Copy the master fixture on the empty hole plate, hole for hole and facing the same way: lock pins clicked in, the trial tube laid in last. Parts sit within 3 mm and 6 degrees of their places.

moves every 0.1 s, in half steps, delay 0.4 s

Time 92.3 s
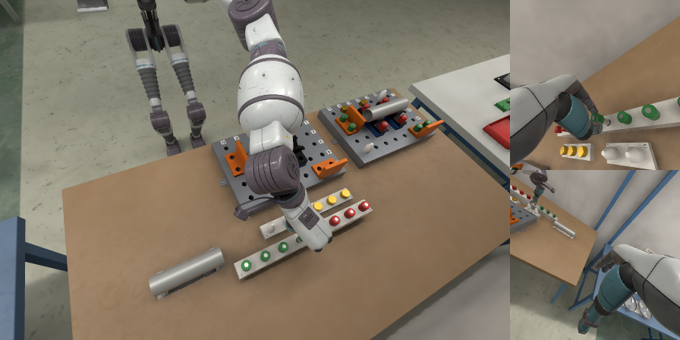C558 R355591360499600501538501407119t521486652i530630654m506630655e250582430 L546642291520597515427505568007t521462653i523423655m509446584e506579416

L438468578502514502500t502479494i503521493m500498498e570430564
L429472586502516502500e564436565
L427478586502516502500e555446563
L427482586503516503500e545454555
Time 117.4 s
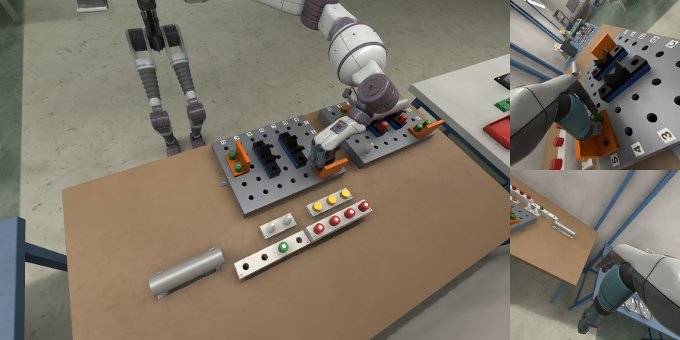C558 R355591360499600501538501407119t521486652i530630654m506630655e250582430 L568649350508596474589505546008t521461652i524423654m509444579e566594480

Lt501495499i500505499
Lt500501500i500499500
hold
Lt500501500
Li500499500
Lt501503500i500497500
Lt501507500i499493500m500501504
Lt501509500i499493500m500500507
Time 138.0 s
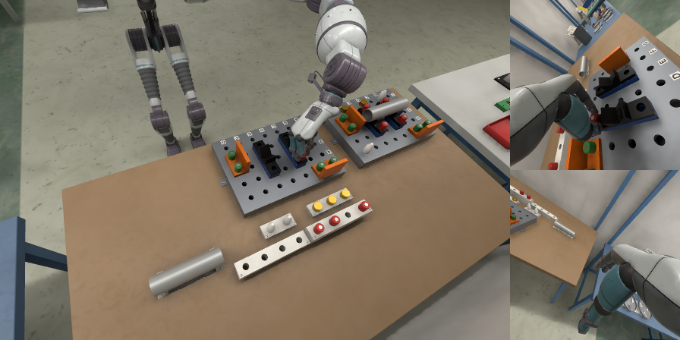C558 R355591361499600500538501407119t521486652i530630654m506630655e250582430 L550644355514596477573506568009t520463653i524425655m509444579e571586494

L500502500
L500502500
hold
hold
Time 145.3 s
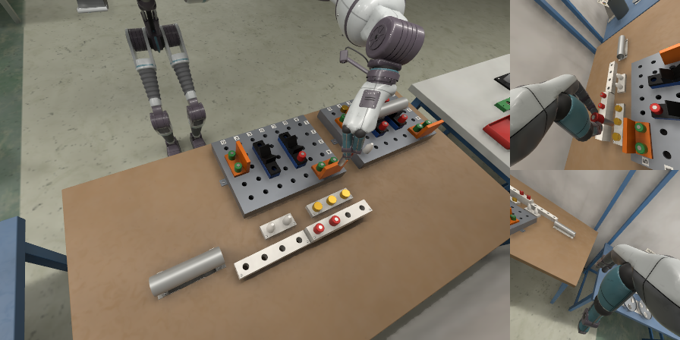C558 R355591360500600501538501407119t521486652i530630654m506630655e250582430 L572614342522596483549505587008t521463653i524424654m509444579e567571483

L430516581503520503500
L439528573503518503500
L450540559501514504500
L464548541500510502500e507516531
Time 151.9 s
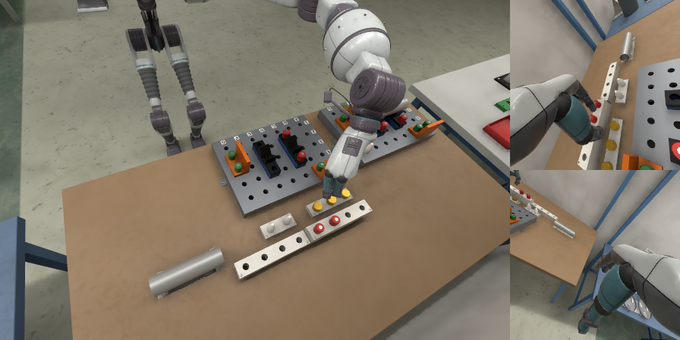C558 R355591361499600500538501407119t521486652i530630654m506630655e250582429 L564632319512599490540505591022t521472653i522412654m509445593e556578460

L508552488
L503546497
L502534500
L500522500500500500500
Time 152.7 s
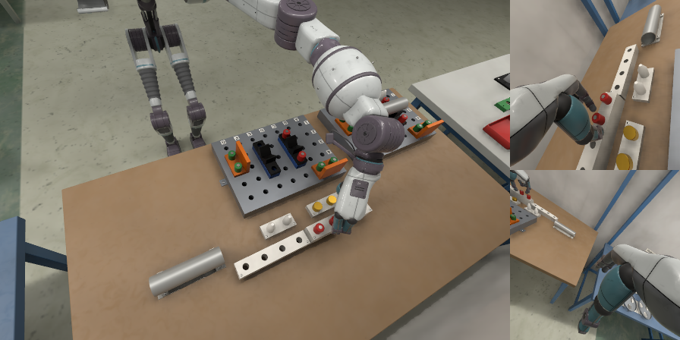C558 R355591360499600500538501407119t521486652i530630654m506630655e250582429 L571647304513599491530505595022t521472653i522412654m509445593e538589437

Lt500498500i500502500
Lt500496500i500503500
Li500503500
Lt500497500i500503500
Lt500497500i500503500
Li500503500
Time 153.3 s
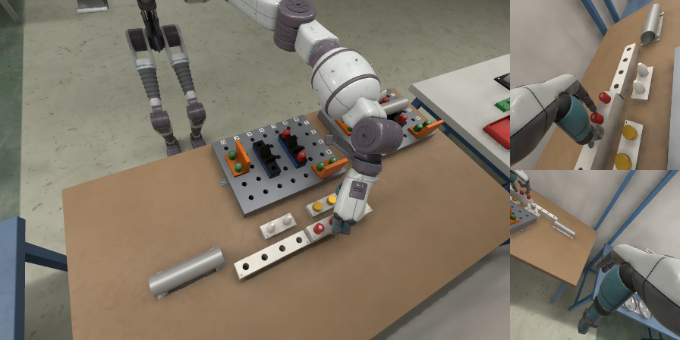C558 R355591360499600500538501407119t521486652i530630654m506630655e250582429 L571648304512599491530505595021t521471653i522413654m509445593e537590437

Lt500497500i500504500
Lt500497500
Lt500497500i500504500
Lt500497500i500504500
Lt500502500i500501500
Lt501494498i501506498m500500498
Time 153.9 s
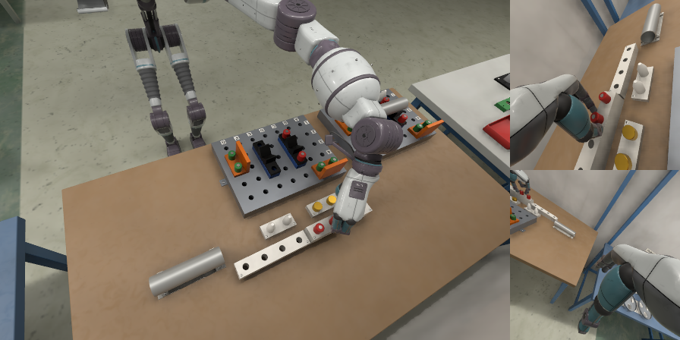C558 R355591360499600501538501407119t521486652i530630654m506630655e250582429 L571648304512599491530504595013t521466653i523418655m509445593e537590437

Lt501486496i502513496m500501496
Lt502479494i503519494
L500494500m500500496
L498486500m500500496
L500472500m500500496
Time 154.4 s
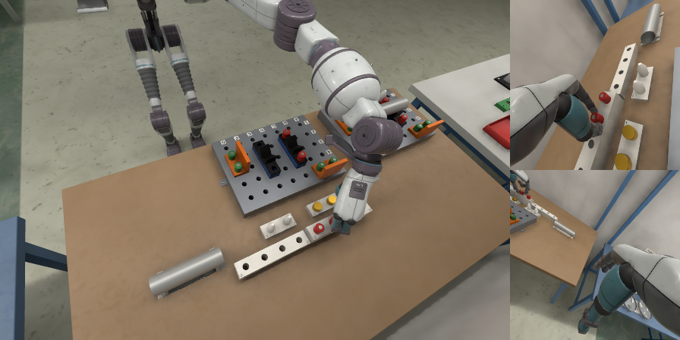C558 R355591360499600501538501407119t521486652i530630654m506630655e250582429 L571648304512599491530504595010t521464653i523422655m509445593e537590437

L500454500m500500496e501470504
L500436500m500500496e500460502
L500422500
L492428508500502500500m500500496
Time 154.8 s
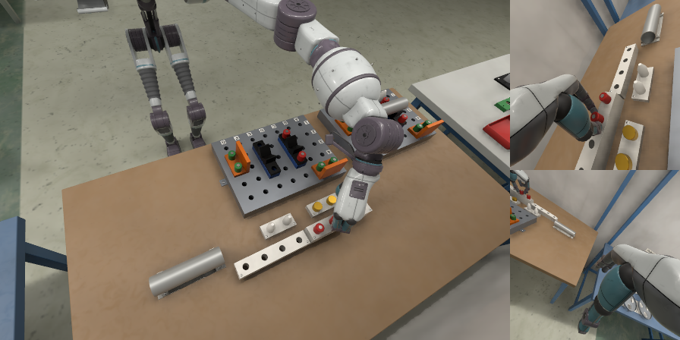C558 R355591360499600501538501407119t521486652i530630654m506630655e250582429 L571647304512599491530504595007t521462652i524423654m509446587e538589437

L478440521500508500500
L462456541500514500500
L445466557500520500500m500498498e562472576
L434474570500524502500e562478576
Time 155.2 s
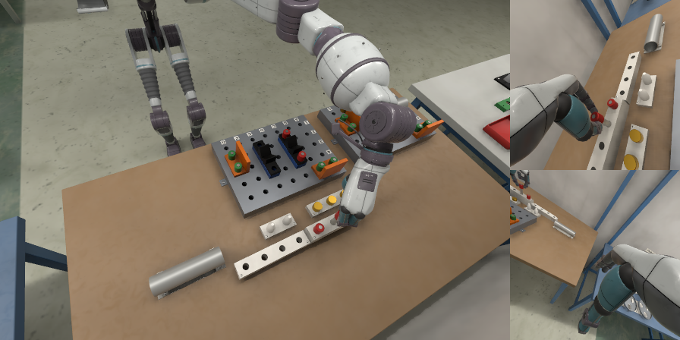C558 R355591360499600501538501407119t521486652i530630654m506630655e250582429 L571635304512599491530505595007t521462652i524423654m509446583e538582437

L427480574500526502500e555484578
Re502502498 L425490574502528502500e546498569
L424490573501528504500e539496565
L427504576503528503500
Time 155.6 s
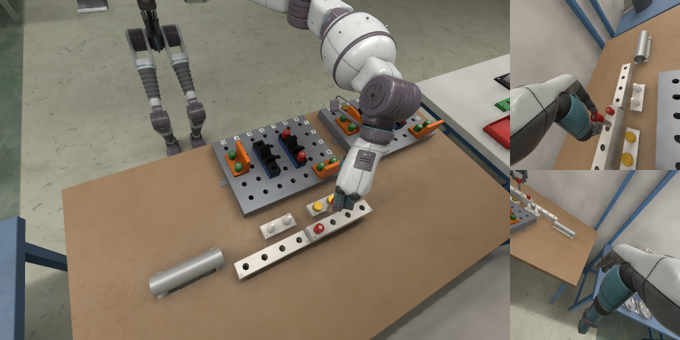C558 R355591360500600501538501407119t521486652i530630654m506630655e250582430 L563625311513599490538504592008t521462652i524423654m509445579e547576449

L428500574503528503500
L432508569503526503500
L439512559501522504500e519506539
Re501504496 L453520547502518502500e514506527
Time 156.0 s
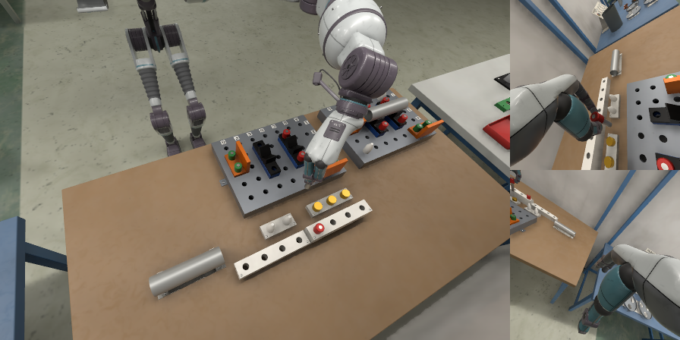C558 R355591361499600501538501407119t521486652i530630654m506630655e250582430 L547623326511599488555504583008t521462652i524423654m509444578e558574464

L466524532502512502500e508508519
Re503508495 L480532519502508502500
L491518506
L498518502
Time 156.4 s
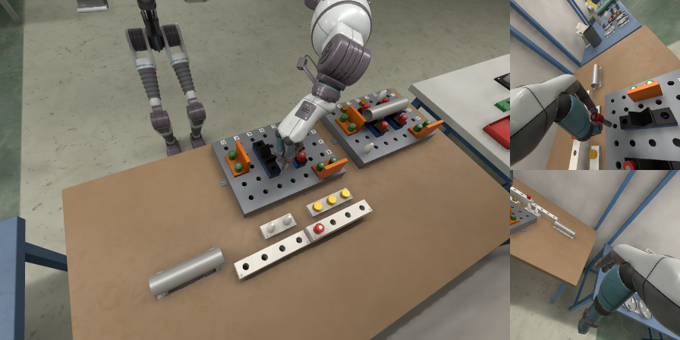C558 R355591360499600501538501407119t521486652i530630654m506630655e249581430 L533624340508599486569504572008t521462652i524423654m509444578e563575474

L500502498500500502500
hold
hold
hold
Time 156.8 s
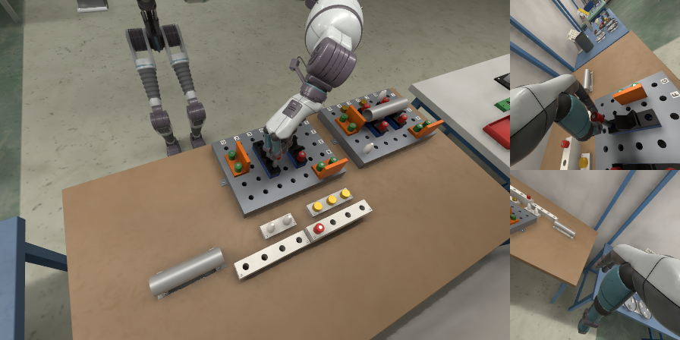C558 R355591360499600501538501407119t521486652i530630654m506630655e250582430 L528629345507599487573504568008t521462652i524423654m509444578e565578477

L502502500
L504506499500500502500
L504516499
L502524500e500504502
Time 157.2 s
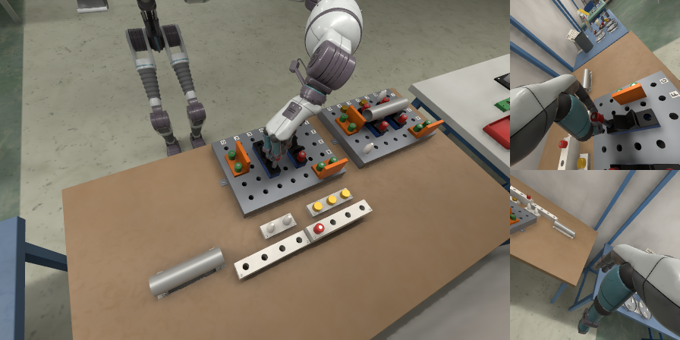C558 R355591360499600500538501407119t521486652i530630654m506630655e250582430 L528630345506599487573504568008t521462652i524423654m509444578e565578477

L500530498
L498530500
L498532500
L500530500
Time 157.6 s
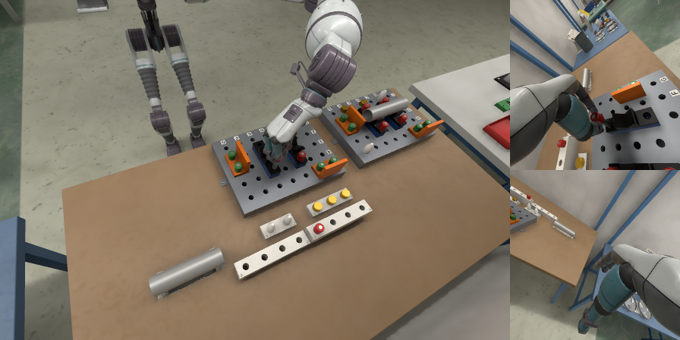C558 R355591360499600501538501407119t521486652i530630654m506630655e250582430 L529632344505599487573505568008t521462652i524423654m509444578e565580477

L500534502
L502536500500500500500t504482495
L502544500
L502546500e500512500
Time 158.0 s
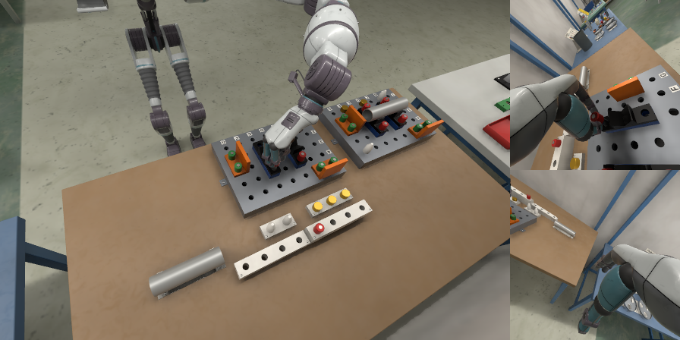C558 R355591360499600500538501407119t521486652i530630654m506630655e250582430 L529638344505599487573505568008t521462652i524423654m509444578e565581476

L500534500
hold
L500506500
L500500500
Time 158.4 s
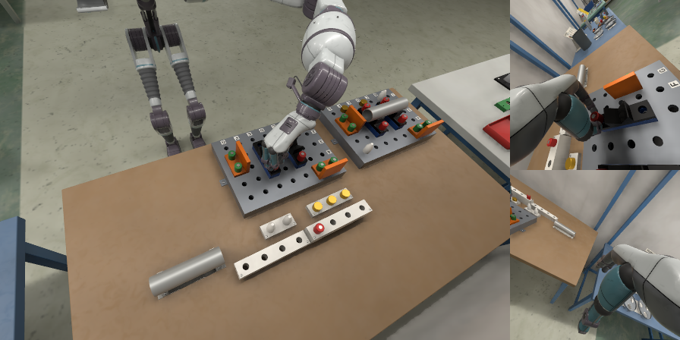C558 R355591361499600500538501407119t521486652i530630654m506630655e250582430 L529643344505599486573505568008t521462652i524423654m509444578e565584476

hold
hold
hold
Lt503486496i502514496
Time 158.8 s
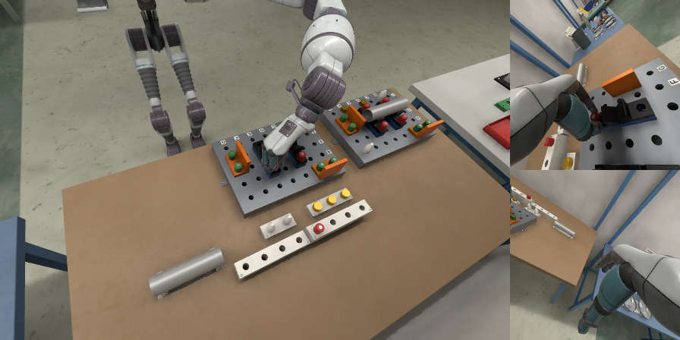C558 R355591361499600500538501407119t521486652i530630654m506630655e250582430 L529644344505599487573505568008t521462652i524423654m509444578e565585476

Lt501495499i501505499
Lt500501500i500499500
hold
Lt500501500
Li500499500
Lt500503500i499497500
Lt501507500i499492500m500501504
Lt500508500m500501507
Lt500505500m500500507
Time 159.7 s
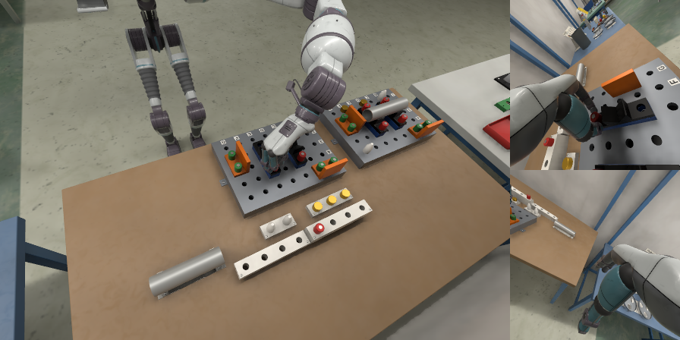C558 R355591360499600501538501407119t521486652i530630654m506630655e250582430 L529645344505599487573505568011t521464653i523421654m509444578e565585476

Lm499500508
Lm499500507
L502498500m500501505
L502488500m500500502
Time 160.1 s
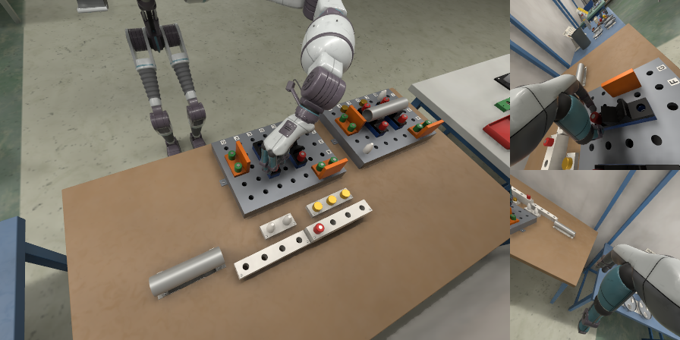C558 R355591360499600501538501407119t521486652i530630654m506630655e250582430 L529645344505599487573505568022t521471653i522413655m509445584e565585476

L502474500m500500502
L506460490500496500500
L513454477500492500500e493474487
L528460451500484500500e484476465
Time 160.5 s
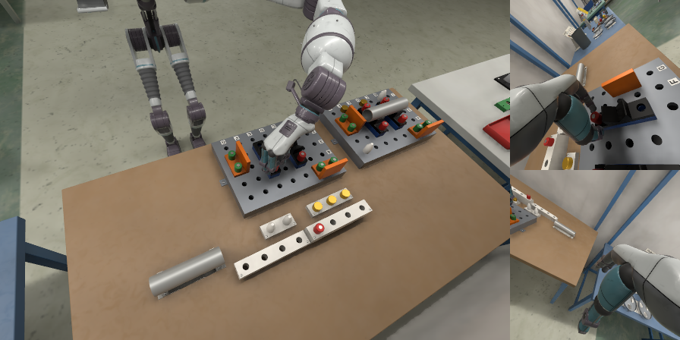C558 R355591360499600501538501407119t521486652i530630654m506630655e250582430 L529644344505599487573505568023t521472653i522412655m509445591e565585476

L545470426500476498500e474478450
L553484410500472498500e465484438
Re500498500 L556488403500470498500
L556500405500470498500
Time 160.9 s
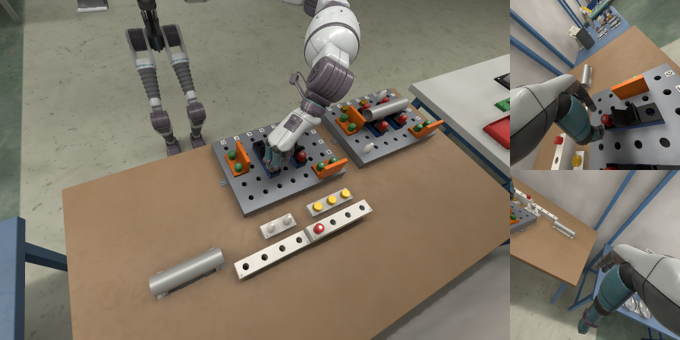C558 R355591361499600500538501407119t521486652i530630654m506630655e250582430 L531636341506599487571505571023t521472653i522412655m508445593e564581475

L558504405500470498500
L557508407497470497500e442498423
L552516414497472497500
L544522424499474496500
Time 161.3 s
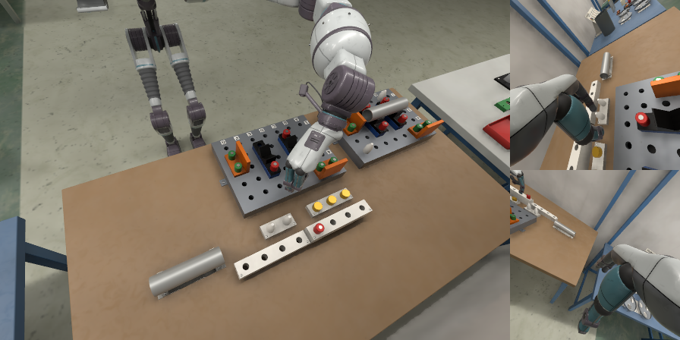C558 R355591360499600501538501407119t521486652i530630654m506630655e250581430 L542632323508599489555505583023t521472653i522412655m508445593e557578462

L537532438499478496500
L524544460
L513552483497494497500
L505548495
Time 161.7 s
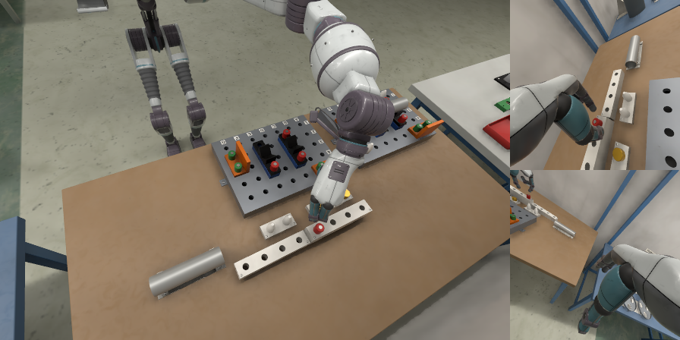C558 R355591360499600500538501407119t521486652i530630654m506630655e250582429 L554634305510599491537505593023t521472653i522412655m508445593e545579445

L502536500
L500526500
L498518500
hold
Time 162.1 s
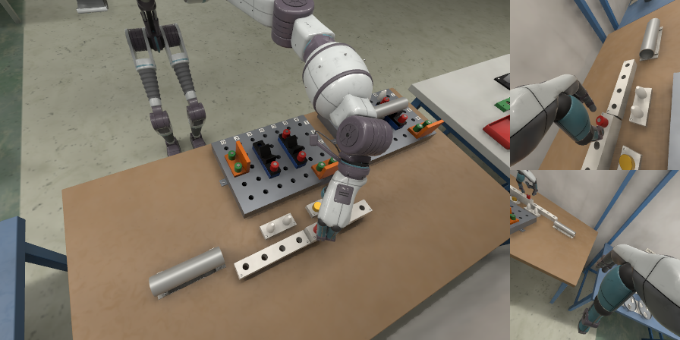C558 R355591360499600501538501407119t521486652i530630654m506630655e250582430 L558643298512599492530504595023t521472653i522412655m508445593e534585434

L500502500
hold
hold
Li500501500
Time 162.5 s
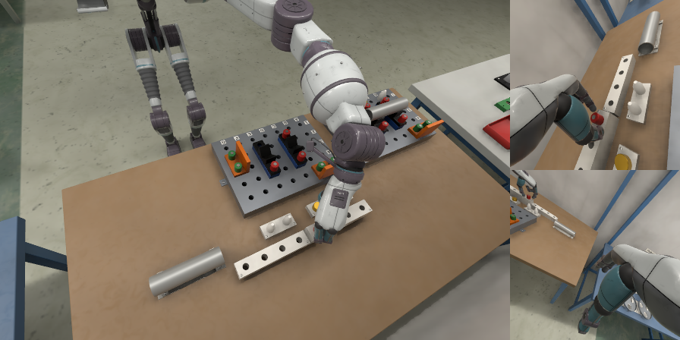C558 R355591360499600501538501407119t521486652i530630654m506630655e250582430 L558648298512599491530505595023t521472653i522412655m508445593e535588435

Lt500496500i500504500
hold
Li500504500
Lt500497500i500504500
Li500504500
Lt500497500i500504500
Lt500497500i501505500
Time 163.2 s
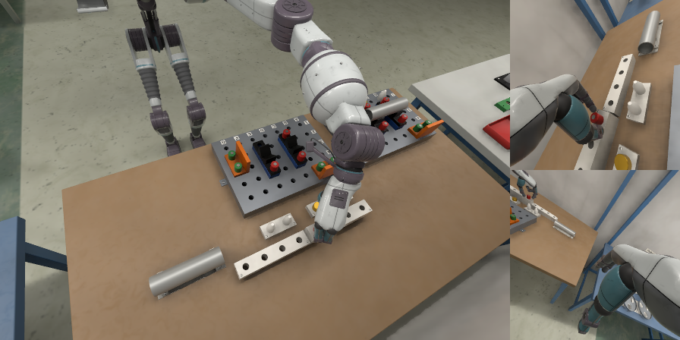C558 R355591360499600501538501407119t521486652i530630654m506630655e250582430 L558648298512599491530505595019t521469653i523415655m508445593e535589435

Lt500497500i501505500
Lt500497500i500499500
Lt500498500i500503499
Lt501490498i502511497m500501497
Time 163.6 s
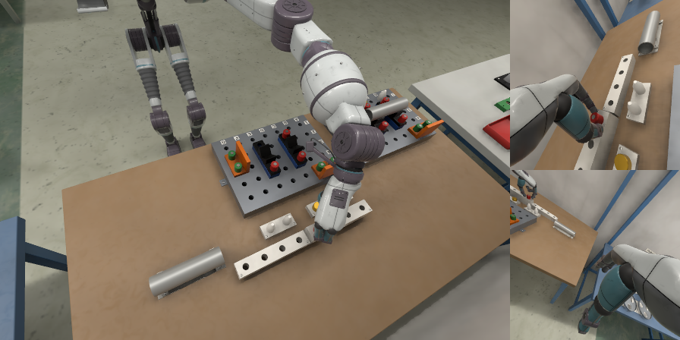C558 R355591360499600501538501407119t521486652i530630654m506630655e250582430 L558648298512599491530505595014t521466653i523420655m508445593e535589435

Lt502483495i503519494m500501496
Lt502481494i503520493
L500498500t502480494i503520493m500500496
L500490500m500500496
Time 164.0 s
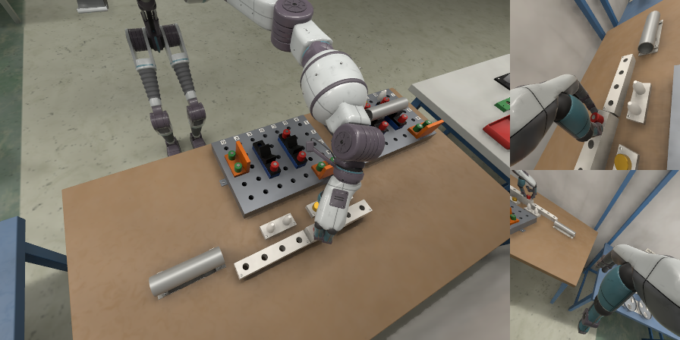C558 R355591360499600500538501407119t521486652i530630654m506630655e250582430 L558648298512599491530505595011t521464653i523421655m508445593e535589435

L500480500m500500496
L500460500m500500496e500470502
L500440500
L500422500m500500496
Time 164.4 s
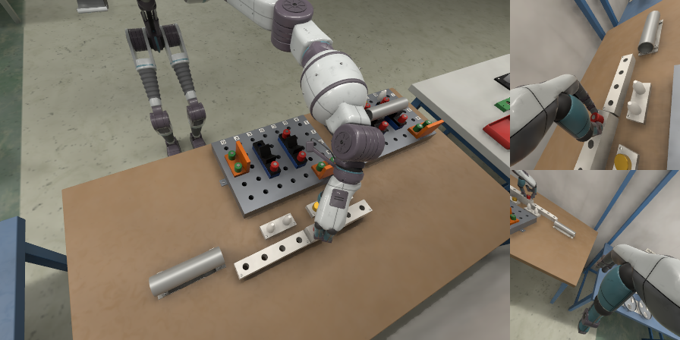C558 R355591360499600501538501407119t521486652i530630654m506630655e250582430 L558648298512599491530505595008t522463653i524424654m509446588e535589435

L497422505
L487430523500504500500m500499497
L476444547500510500500
L465456572500516500500e571462578
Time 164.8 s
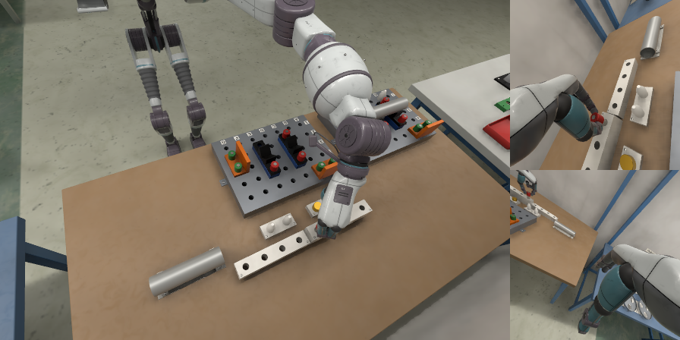C558 R355591360499600501538501407119t521486652i530630654m506630655e250582430 L559640297513599491530505595008t521463653i524424654m509446583e535584435

Re502504498 L454462586500518502500e571466588
L449470593502520502500e566476592
Re503508493 L445480594502520502500e558488585
L447476592500522502500e551488581
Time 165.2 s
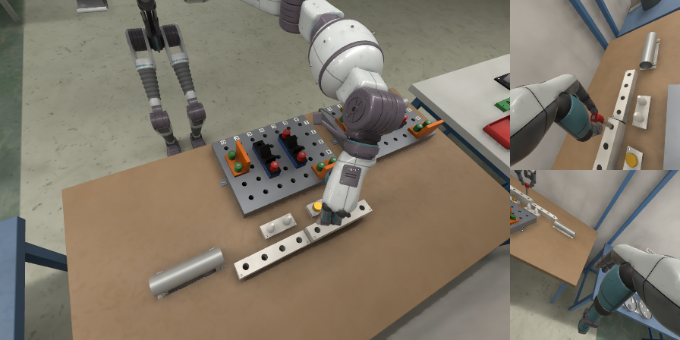C558 R355591360500600501538501407119t521486652i530630654m506630655e250582430 L556626302513599491533505594008t521463653i524424654m509445580e541576441

L446486596503522503500e544496576
L447480594503522503500e538494576
L446486596503520503500e534498568
Re502502498 L446490596502520502500e530500569
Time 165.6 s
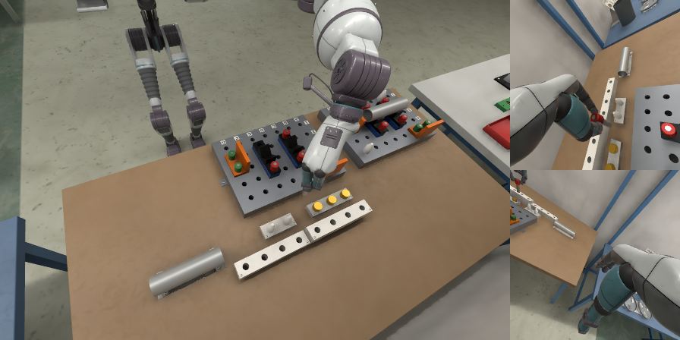C558 R355591360500600500538500407119t521486652i530630654m506630655e249581430 L545619320512599489545505589008t521463653i524424654m509445579e555570460

L445494594502520502500e528504570
L447510594503520503500e524514562
L452512585503520503500e521512557
Re501504496 L461532570502516502500e516516545
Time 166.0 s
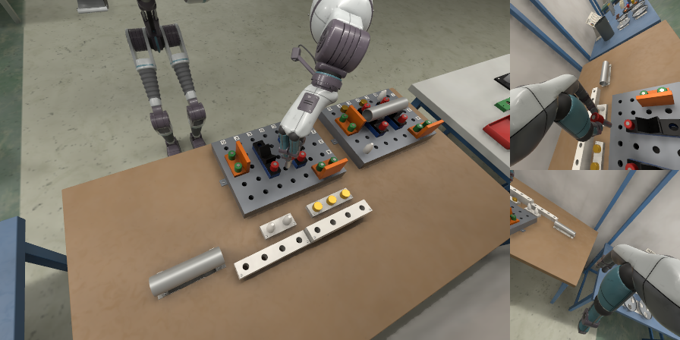C558 R355591360500600501538501408119t521486652i530630654m506630655e250581430 L534617340510599488558504582008t521463653i524424654m509445579e563569476

L469542552502512502500e512518534
L479554535502508502500e509524523
L488542519500506502500e502514510
L494534510
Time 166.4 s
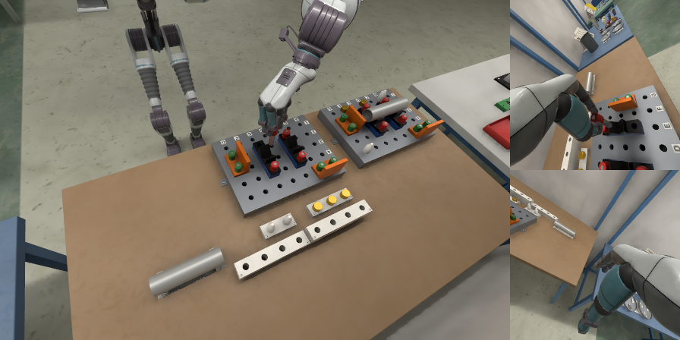C558 R355591360500600501538501408119t521486652i530630654m506630655e249581430 L523618359508599487568504573008t521463653i524424654m509445579e569571490

L499524504502502502500
L500508500
hold
hold
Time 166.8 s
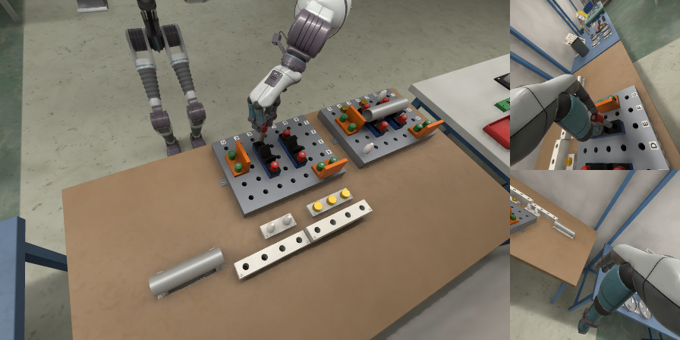C558 R355591360499600500538501407119t521486652i530630654m506630655e250582430 L518626367507599486573504568008t521463653i524424654m509445579e571574496

hold
L500502498
L499508496t504480494i503519494m500499499
L499518496498500500500
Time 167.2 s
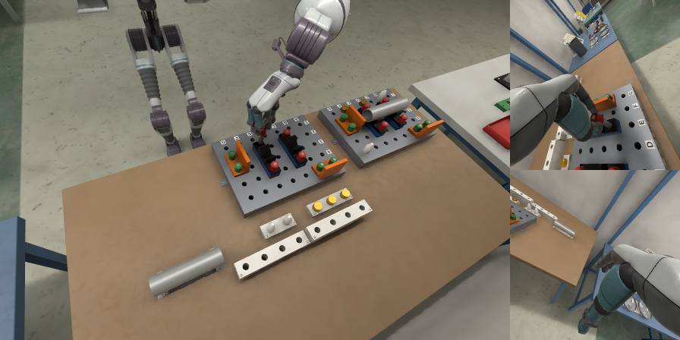C558 R355591360499600501538501407119t521486652i530630654m506630655e250582429 L517630367506599487574504568008t521463653i524424654m509445579e571575496

L500526498
L500530500
L500530500
L500530502
L498530502e500502498
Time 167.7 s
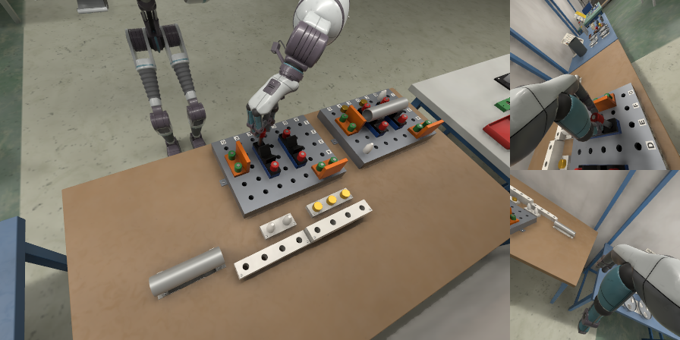C558 R355591360499600501538501407119t521486652i530630654m506630655e250582429 L517632367506599486574505568009t522463653i524424655m509444579e571576495

L498534500e500502498
L500536500e499508496
L502546500e499516496
Re502502498 L502544500e500516498
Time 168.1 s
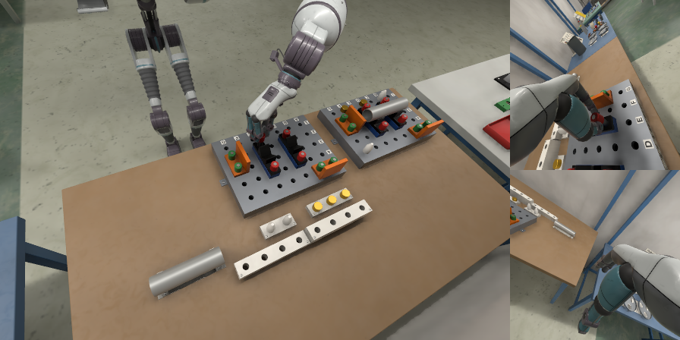C558 R355591360499600500538501407119t521486652i530630654m506630655e250582429 L517638367506599486574505568009t522463653i524424655m509444579e571579495

L500534500
hold
L500504500
L500500500
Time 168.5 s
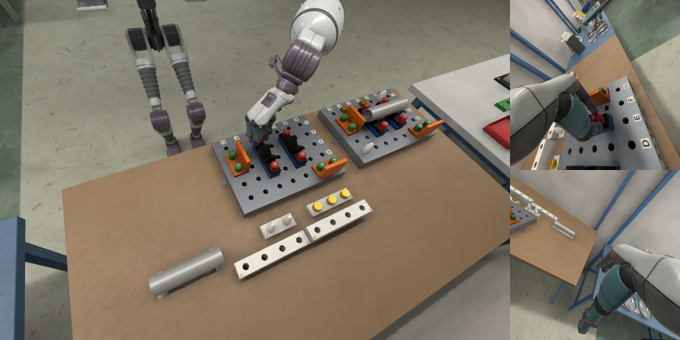C558 R355591361499600500538501407119t521486652i530630654m506630655e249581430 L517643367506599486574505568009t521463652i524424655m509444579e571579495

L500498500
hold
hold
Lt503485496i502515495
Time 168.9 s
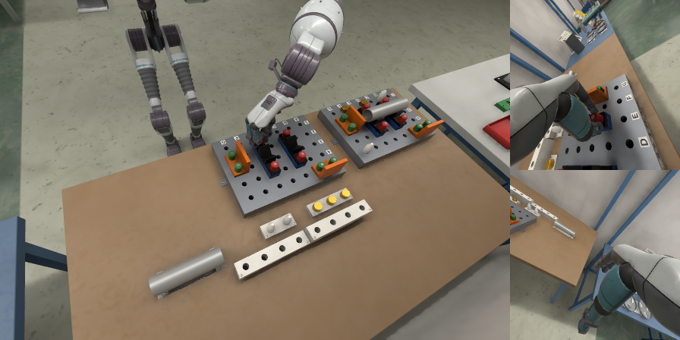C558 R355591360499600500538501407119t521486652i530630654m506630655e250582429 L517645367506599486574505568009t522463653i524424655m509444579e571580495

Lt501495499i501505499
Lt500501500i500499500
hold
Li500499500
Lt500501500
Lt500502500i499497500
Lt500507500i498491499m500501504
Lt500509500i498490499m500502509
Lt500506500i499493500m500502509
L500502500t500501500m500500508
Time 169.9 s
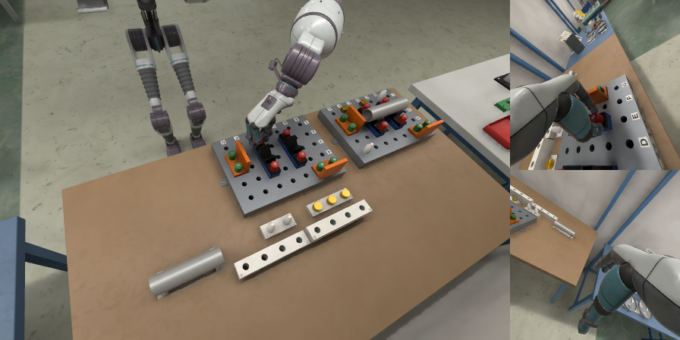C558 R355591360499600500538501407119t521486652i530630654m506630655e250582429 L517645367506599486574505568012t521465653i524421655m509444579e571580495

Lm500500506
L500498500m500500503
L500488500m500500502
L502474498
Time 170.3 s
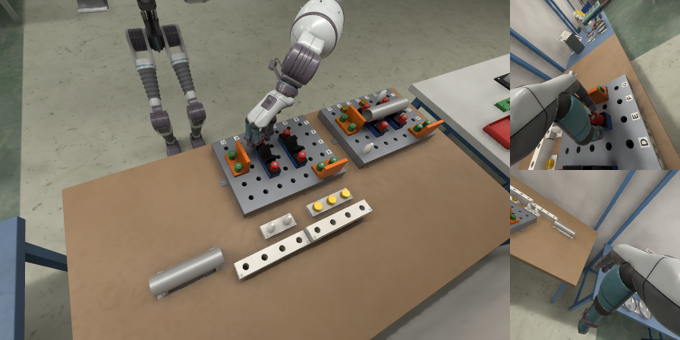C558 R355591360499600501538501407119t521486652i530630654m506630655e250582429 L517645367506599486574505568024t521473653i522412654m509446587e571580495

L509454494500498500500
L522440489500496500500
L548446475500492500500e496476491
L571460461502490500500
